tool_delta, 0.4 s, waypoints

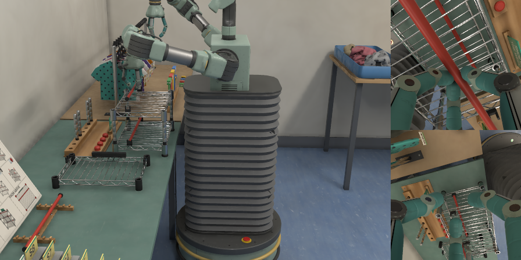R -201 398 2442, -1 100 0, 67 0 -74, 35, tips 0 -26 146, 22 12 146, -22 13 147. L -275 581 2101, 0 100 0, -100 0 4, 8, tips 0 15 147, 7 -7 144, -7 -8 144. Base. Camera 850, 0 35 94, 100 0 0

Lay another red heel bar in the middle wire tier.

R500500500500500500499t500500500i500500500m501500500 L496502521500507499492t500488494i494507496m506509495 B500500500
